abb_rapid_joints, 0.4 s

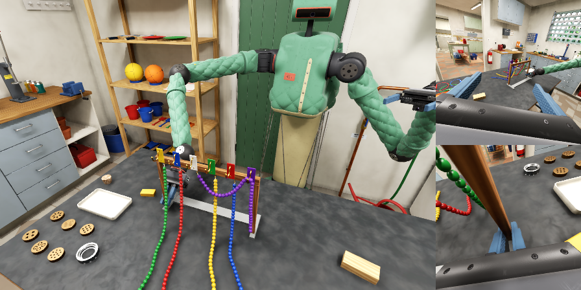R joints 89 36 -116 82 -154 31 86, 1042 -215 38, 81 15 -57, 18 -98 0, 14. L joints -5 38 44 141 -92 62 -19, 530 451 394, 84 -53 -7, -54 -83 -12, 110. Torso joints 716. Camera 1451 301 656, -72 -47 -51, -54 84 -2
T_ROB_R: MoveAbsJ [88.7,36.3,-116.4,81.8,-154.4,30.6,85.5], vmax, fine, tool0;
T_ROB_R: g_MoveTo 13.9;
T_ROB_L: MoveAbsJ [-5.4,37.8,44.1,140.7,-92.1,62.4,-19.1], vmax, fine, tool0;
T_ROB_L: g_MoveTo 110.0;
Set_torso [716.3];

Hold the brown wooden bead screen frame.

T_ROB_R: MoveAbsJ [88.7,36.2,-116.4,81.9,-154.3,30.8,85.5], vmax, fine, tool0;
T_ROB_R: g_MoveTo 0.3;
T_ROB_L: MoveAbsJ [-5.5,37.7,44.3,140.7,-92.0,62.4,-19.2], vmax, fine, tool0;
